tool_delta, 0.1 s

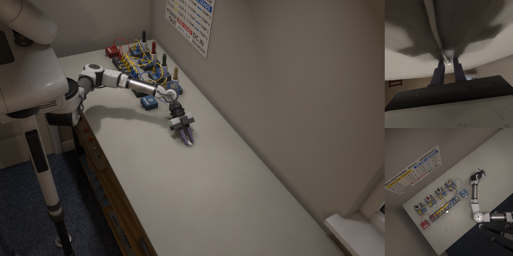R 108 1181 1141, 44 64 -63, 82 0 57, 21. Base. Camera 2047, 7 69 72, 99 -10 0

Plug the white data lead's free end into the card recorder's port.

R501500501500500500479
